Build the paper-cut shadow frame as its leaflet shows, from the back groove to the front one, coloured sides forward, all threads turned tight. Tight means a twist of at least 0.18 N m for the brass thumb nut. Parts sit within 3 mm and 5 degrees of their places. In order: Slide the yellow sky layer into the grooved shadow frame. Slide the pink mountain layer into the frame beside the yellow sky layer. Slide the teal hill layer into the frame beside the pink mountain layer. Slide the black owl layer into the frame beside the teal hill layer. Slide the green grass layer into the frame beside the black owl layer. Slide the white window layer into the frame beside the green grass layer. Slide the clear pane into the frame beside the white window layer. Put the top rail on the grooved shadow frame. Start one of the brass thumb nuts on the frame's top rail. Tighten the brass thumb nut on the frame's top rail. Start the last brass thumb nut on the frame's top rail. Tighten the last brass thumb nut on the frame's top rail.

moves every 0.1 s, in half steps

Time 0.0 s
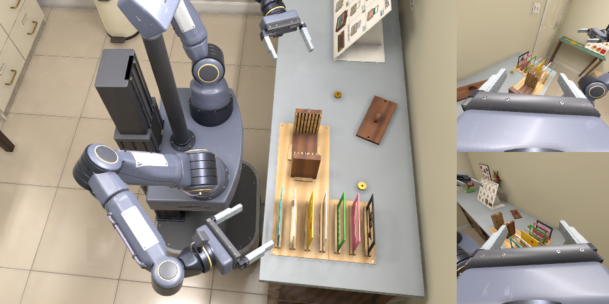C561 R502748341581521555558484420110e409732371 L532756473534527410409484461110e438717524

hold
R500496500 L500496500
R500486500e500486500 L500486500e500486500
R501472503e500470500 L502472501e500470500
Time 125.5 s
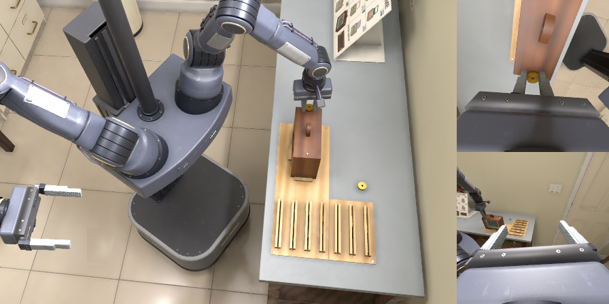C561 R409714333598521501504485401110e349697411 L547804457500600500400500507024e495687451

L501500503500610500500
L501500503500610500500
L501500503499610502500
L501500503499612502500
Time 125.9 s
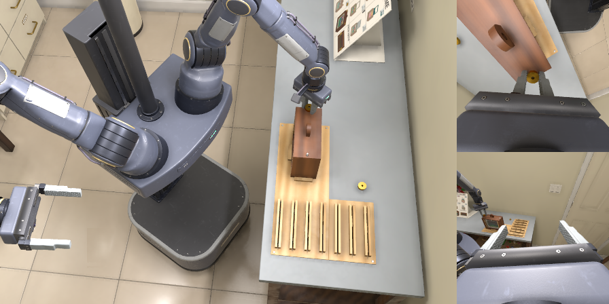C561 R409714333598521501504485401110e349697411 L547804458500600500428500570024e498684463

L501500503500608500500
L501500503500610500500
L502500501500610500500
L502500501500610500500e512500532
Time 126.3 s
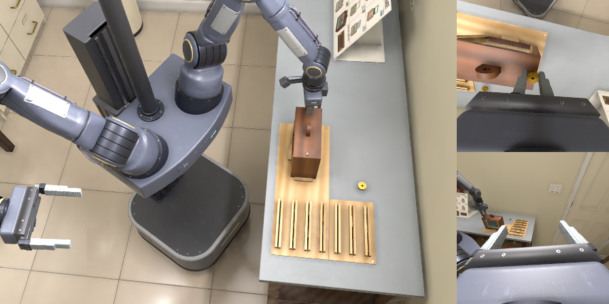C561 R409714333598521501504485401110e349697411 L547804458500600500500500600024e502683473

L502500501500610500500
L500500500500610500500
L500500500500612500500
L500500500500612500500
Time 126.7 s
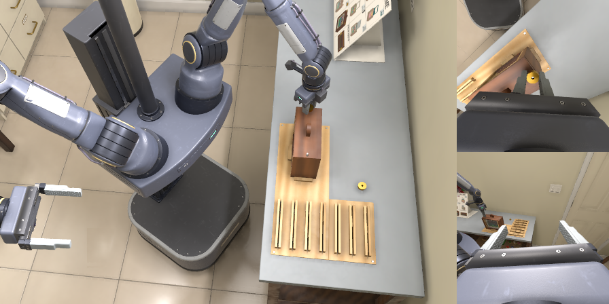C561 R409714333598521501504484401110e349697411 L547804458500600500572500569024e504683480

L500500500500610500500
L500500500500612500500
L500500500500610500500
L500500500500610500500
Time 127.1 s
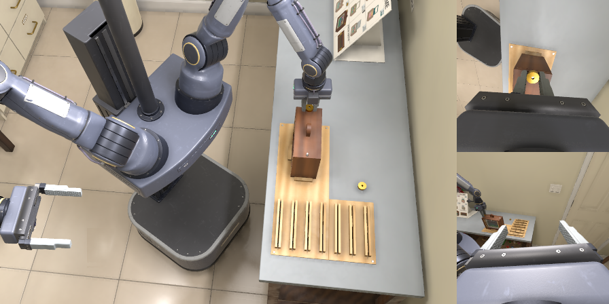C561 R409714333598521501504484401110e349697411 L547804458500600500599500487024e506684486

L499500502500612500500
L499500502500608500500
L497500501500606500500e505504513
L497500501500582500500
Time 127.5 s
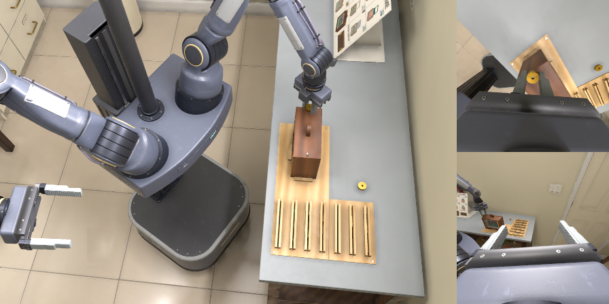C561 R409714333598521501504484401110e349697411 L547804458500600500561500420024e508685490

L497500501500556500500
L500500500500540500500
L500500500500536500500
L499500502500536500500
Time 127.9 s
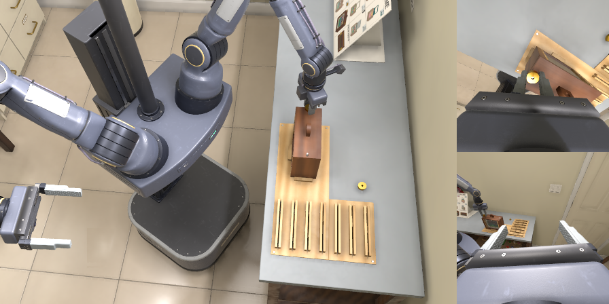C561 R409714333598521501504484401110e349697411 L547804458500600500529500404024e509686492

L499500502500536500500
L499498502500536500500
L499498502500536500500
L499498502500536500500
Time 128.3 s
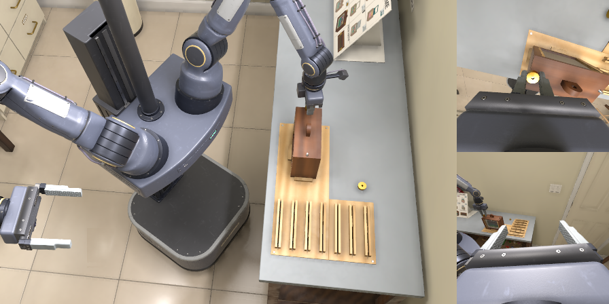C561 R409714333598521501504485401110e349697411 L547804458500600500504500400024e509686493

L499500502500538500500
L499500502500538500500
L499500502500536500500
L499500502500528500500
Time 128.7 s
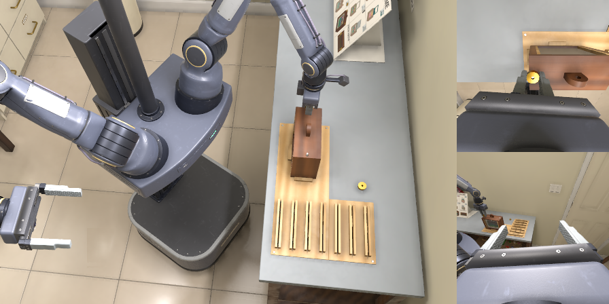C561 R409714333598521501504484401110e349697411 L547804458500600500478500402024e510687494

L499500502500490500500
hold
hold
hold
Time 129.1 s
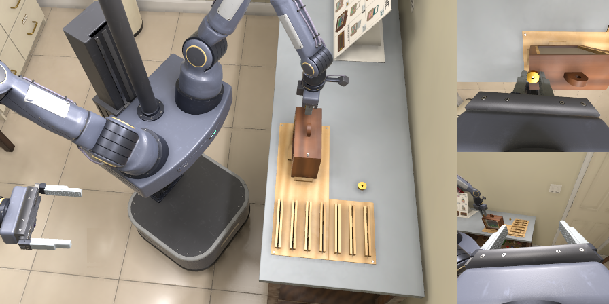C561 R409714333598521501504485401110e349697411 L547804458500600500481500402024e510687494

hold
L502500501500498500518
hold
hold
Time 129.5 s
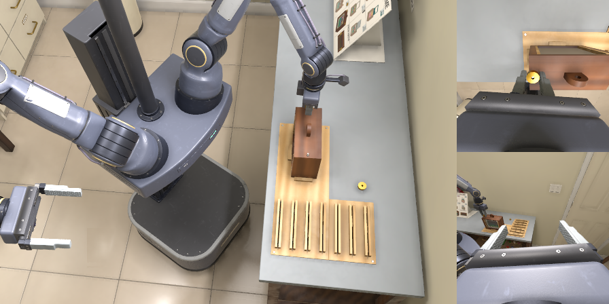C561 R409714333598521501504484401110e349697411 L547804458500600500482500402033e510687494

hold
L499498502
hold
hold
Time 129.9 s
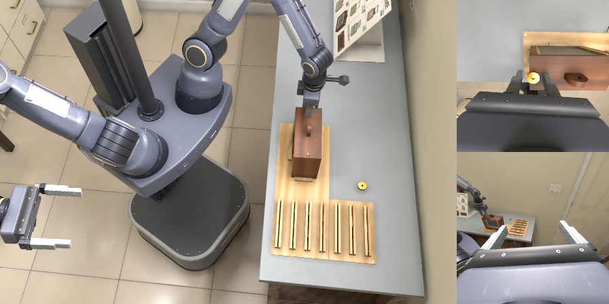C561 R409714333598521501504484401110e349697411 L547804458500600500482500402042e510687494

hold
hold
hold
L498500499
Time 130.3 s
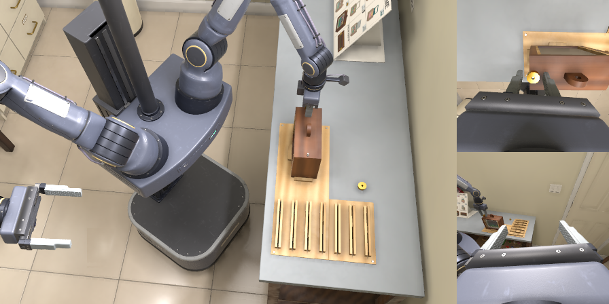C561 R409714333598521501504484401110e349697411 L547804458500600500482500402042e510687494

hold
hold
hold
L501470498500496500500
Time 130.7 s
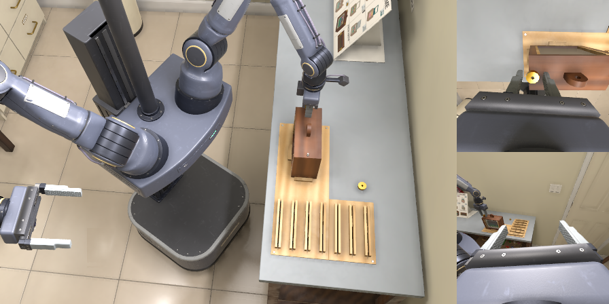C561 R409714333598521501504484401110e349697411 L547804457500600500482500402042e510687494

L507444493500488500500
L520442477500464500500
L530460462500442500500
L538482454500430500500
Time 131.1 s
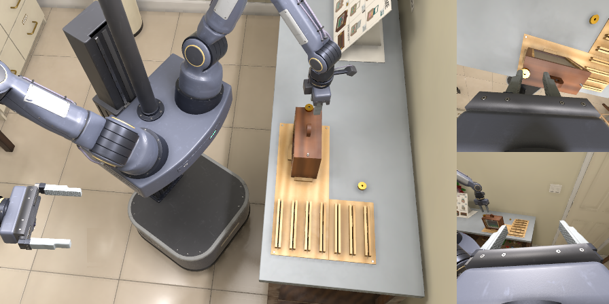C561 R409714333598521501504484401110e349697411 L551793452500600500513500401042e507685494

L541498450500426500500
L540508452500426500500
L538510451500426500500
L536516454500426500500
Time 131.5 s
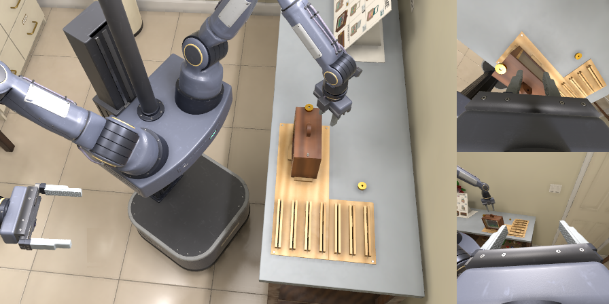C561 R409714333598521501504484401110e349697411 L560795441500600500562500422042e513688484

L536520457500426500500
L536524457500424500500
L536526457498424499500
L533528457499428497500
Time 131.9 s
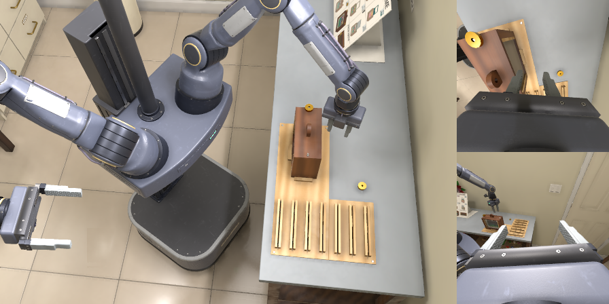C561 R409714333598521501504485401110e349697411 L567800432500600500594500465042e518693473

L535530456500426500500e516532434
L535530456500426500500
L535528459498426499500
L534528460498426499500
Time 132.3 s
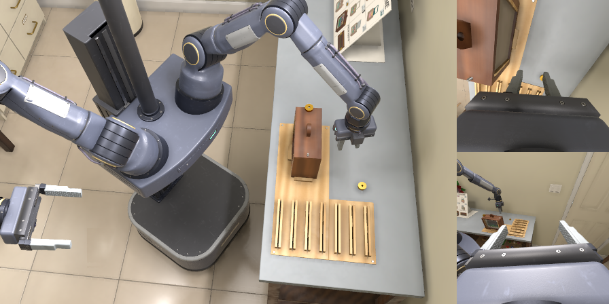C561 R409714333598521501504485401110e349697411 L574806423500600500599500512042e522701459

L533528457500426500500
L533528457500426500500
L533528457500426500500
L535530459499424497500
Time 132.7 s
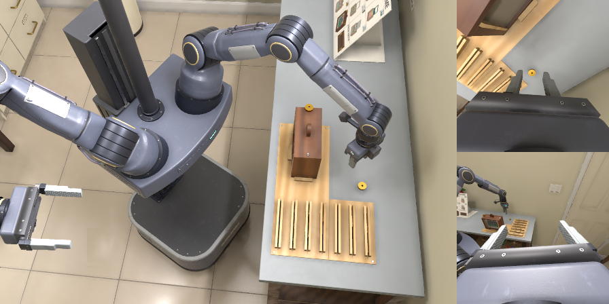C561 R409714333598521501504485401110e349697411 L581812414499600500579500562042e525711448

L535530459499428497500
L530538462498434499500
L527548467500442500500
L517548482500464500500
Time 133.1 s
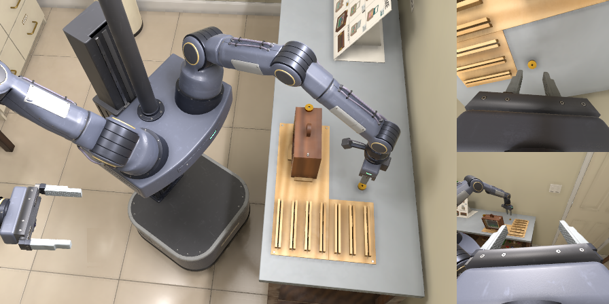C561 R409714333598521501504485401110e349697411 L589822405500600501538499593042e528725439

L506540494498484499500
L502522501
hold
hold
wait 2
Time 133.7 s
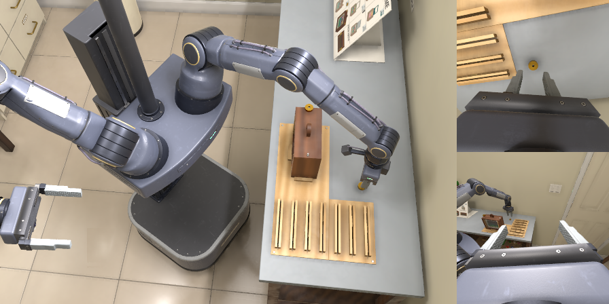C561 R409714333598521501504485401110e349697411 L589826404500600500534500594042e529729438

hold
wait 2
L498522503
L498544503500502500500
L498556503
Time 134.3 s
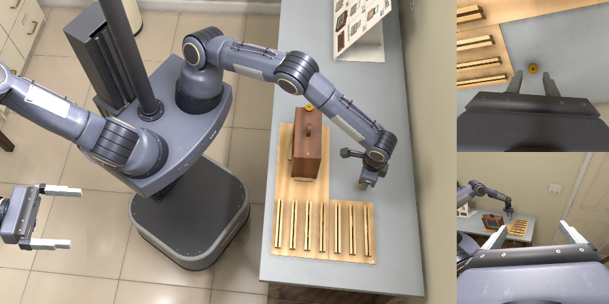C561 R409714333598521501504485401110e349697411 L589832405500600500535500594042e530732438

L499550502
L499544502
L499534502
L501518503
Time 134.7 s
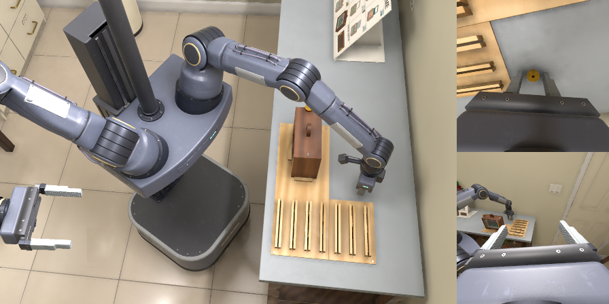C561 R409714333598521501504485401110e349697411 L589840405500600500535500594042e532738437

hold
hold
L499498502500500500460
L499498502500500500460
L499498502500500500460
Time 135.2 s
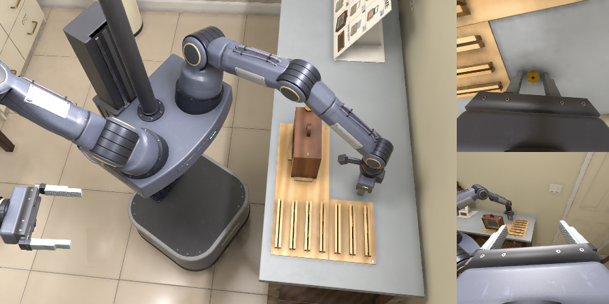C561 R409714333598521501504485401110e349697411 L589841405500600500535500594038e532739437

hold
L501498503500500500469
hold
hold
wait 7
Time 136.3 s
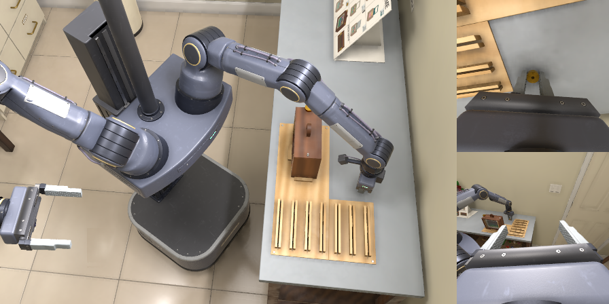C561 R409714333598521501504485401110e349697411 L589841405500600500535500594024e532739437

L499468502500498500500
L496438502500492500500
L485416504500472500500
L473418508500452500500
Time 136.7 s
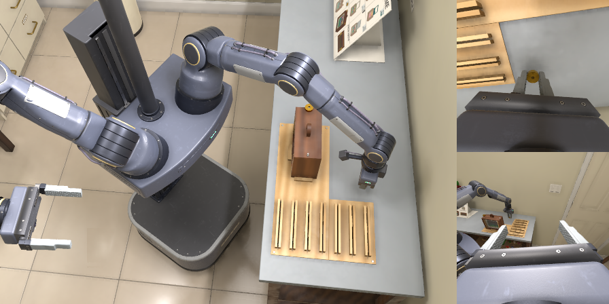C561 R410714333598521501504485401110e349697411 L588831405500600500526500596024e529731437

L467430509500438500500
L466446511500430500500e459448489
L464452510500424500500e457454485
L464454510500426500500e457458488
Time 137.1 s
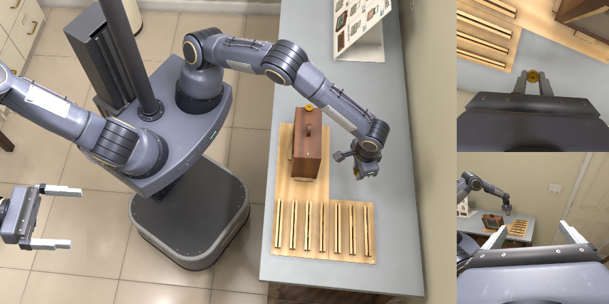C561 R409714333598521501504485401110e349697411 L581818407500600500477500597024e521718436

L464454510499428502500e458460491
L463454511499426502500e457460493
L463454511500426500500
L463456511500426500500
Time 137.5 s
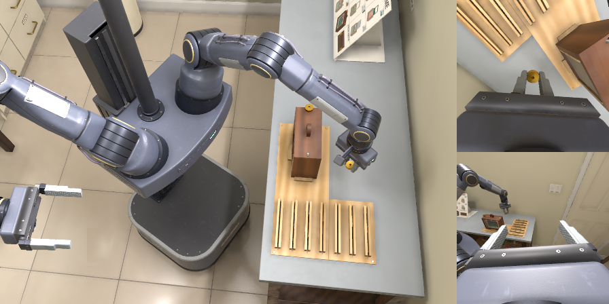C561 R409714333598521501504485401110e349697411 L573809408500600500431500572024e511709434

L464456510500426500500
L464454510502426501500
L464454510502428501500
L463456511500428500500
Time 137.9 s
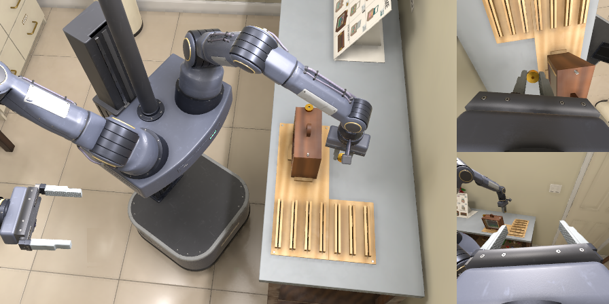C561 R409714333598521501504485401110e349697411 L566799410500600500404500527024e501703433

L462460510500426500500
L461464512500426500500
L459472511500428500500
L456476511500426500500
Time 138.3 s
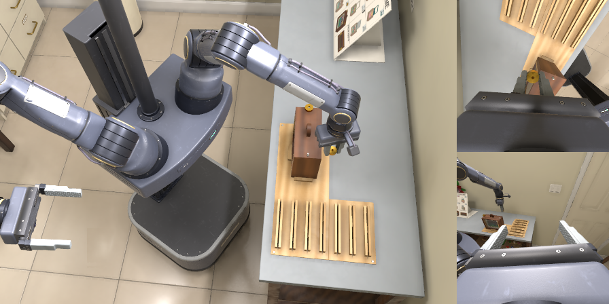C561 R409714333598521501504485401110e349697411 L558792412500600500403500474024e491698432

L452482514500426500500e442494485
L452488514500426500500
L452494514500430500500
L455498513500436500500
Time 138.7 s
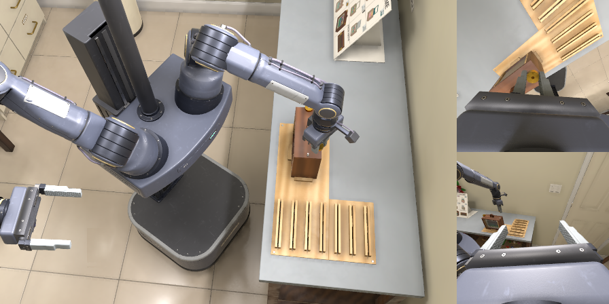C561 R409714333598521501504485401110e349697411 L549789414500600500426500433024e479697430

L466502511500450500500
L477502509500468500500
L488502507499484502500
hold
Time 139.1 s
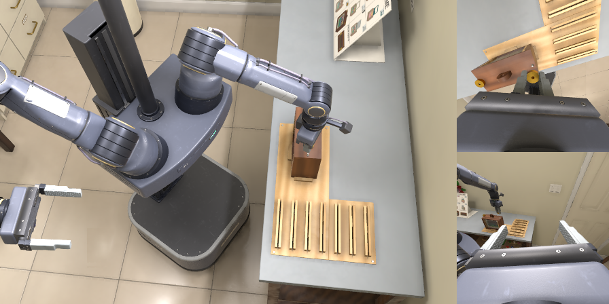C561 R409714333598521501504485401110e349697411 L542790415500600500451500413024e473697429

hold
hold
hold
hold
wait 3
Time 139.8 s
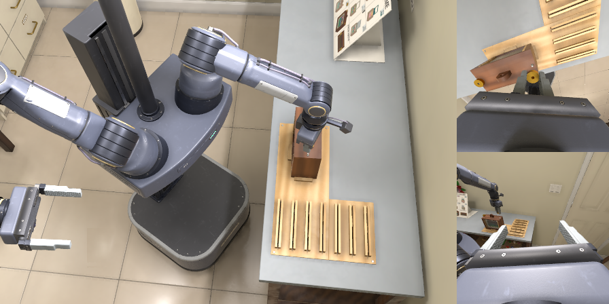C561 R409714333598521501504485401110e349697411 L542790415500600499451499413024e473697429

L501518503
L502536504
L502542504
L503536502
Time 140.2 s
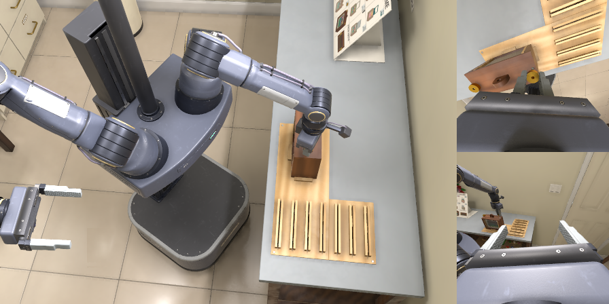C561 R409714333598521501504485401110e349697411 L542797415500600500451499413024e475699427

L501528503
L501520503
L501510503
L501504503
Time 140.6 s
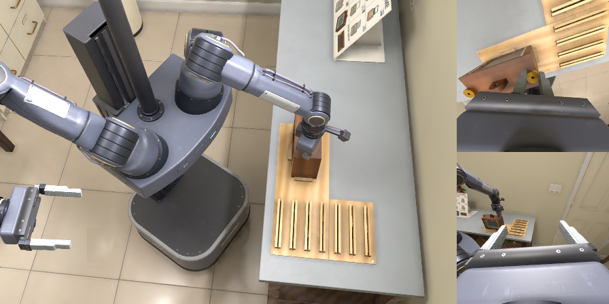C561 R409714333598521501504485401110e349697411 L543801415500600499451499413024e477701425

hold
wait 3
L501500503
L501502503503500499500
L501504503
